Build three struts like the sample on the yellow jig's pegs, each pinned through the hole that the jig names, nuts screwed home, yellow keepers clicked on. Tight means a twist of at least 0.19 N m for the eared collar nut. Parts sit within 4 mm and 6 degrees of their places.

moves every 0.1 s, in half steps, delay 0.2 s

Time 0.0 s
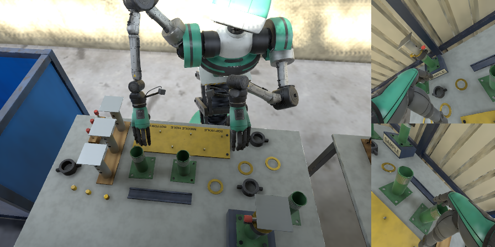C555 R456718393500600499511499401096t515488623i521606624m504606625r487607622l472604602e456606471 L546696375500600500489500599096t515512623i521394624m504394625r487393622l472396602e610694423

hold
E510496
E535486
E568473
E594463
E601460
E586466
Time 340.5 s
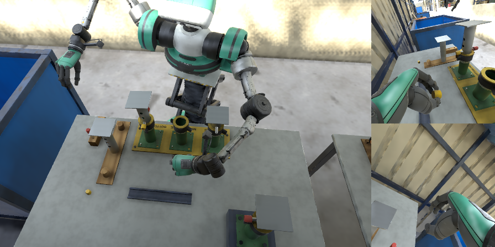C555 R379672426486588454474452416031t515523625i524570625m506569626r490540566l478539559e416612543 L500713359498586551600503500015t515470624i524441626m506441625r490457556l478458551e576684398

L588524562540512507500
L588524562538512508500
L586524559538510508500
L580522555535510506500
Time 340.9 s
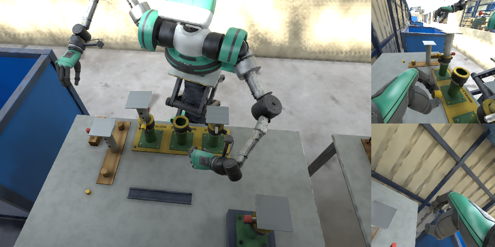C555 R378672426486588454474452416031t515523625i524570625m506569626r490540566l478539559e416612543 L517717372498569572599509494014t515470624i524441626m507440625r490457556l478458551e588689405

L559516542528508505500
L539512529521508504500
L519506514
Lt501489497i500503499m499509496
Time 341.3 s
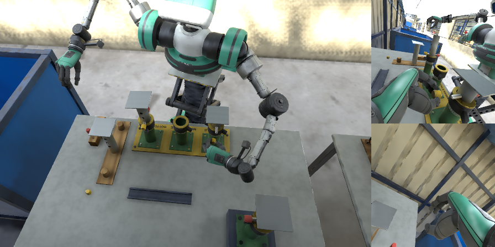C555 R379672426486588454474452416031t515523625i524570625m506569626r490540566l478539559e416612543 L531720383500552585598516491014t515470624i524441626m507440625r490457556l478458551e595692410

hold
hold
L502500504504498498500t500488497
L503500507506496499500
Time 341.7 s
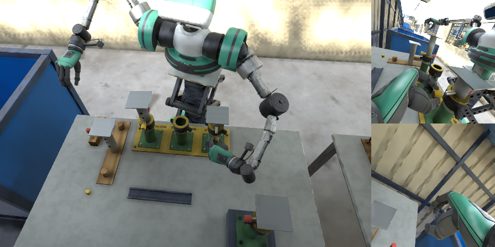C555 R378672426486588454474452416031t515523625i524570625m506569626r490540566l478539559e416612543 L533721384501549587598516490015t515470624i524441626m506441625r490457556l478458551e595692410

L503500512506496499500
L503500512506496499500
L503500512508494499500
L502500510508494499500
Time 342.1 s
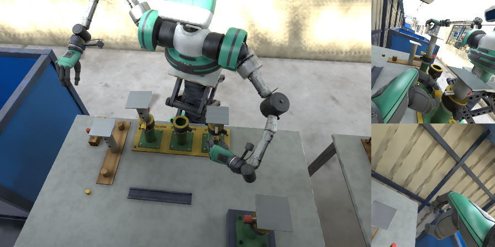C555 R379672426486588454474452416031t515523625i524570625m506569626r490540566l478539559e416612543 L533721385499546589598516492015t515470624i525441626m506441625r490457556l478458551e597692411

L503500512509494501500
L501502513506496499500
L502500514504496500500
L502498514
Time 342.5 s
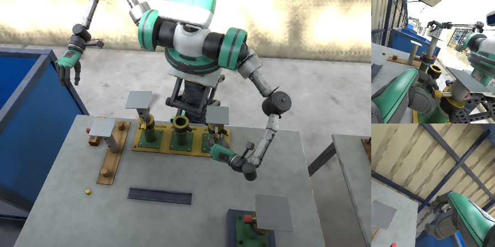C555 R379672426486588454474452416031t515523625i524570625m506569626r490540566l478539559e416612543 L534721388496541591599516497015t515470624i525441626m506441625r490457556l478458551e599693413

L504500514
L501500513
L501500513
L502500514
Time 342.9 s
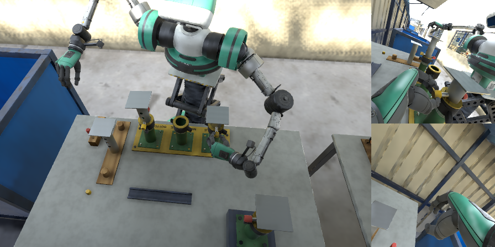C555 R379672426486588454474452416031t515523625i524570625m506569626r490540566l478539559e416612543 L534721391495540591599516499015t515470624i525441626m506441625r490457556l478458551e602692415

L502500514
L501498513
Lt501487496m499509496
Lt502485496i499504499m499510495
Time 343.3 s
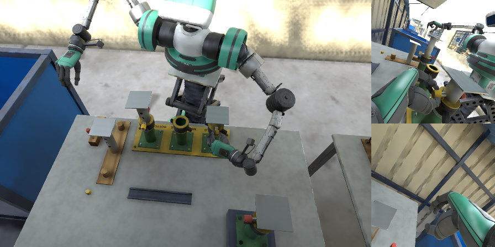C555 R378672426486588454474452416031t515523625i524570625m506569626r490540566l478539559e416612543 L534721393495540591599516499014t515470624i524441626m506441625r490457556l478458551e604691416

L501500502t503483495i499505499m499511495
L499500498i498506498
L500500496
L500500496t502486496i499504498m501510495
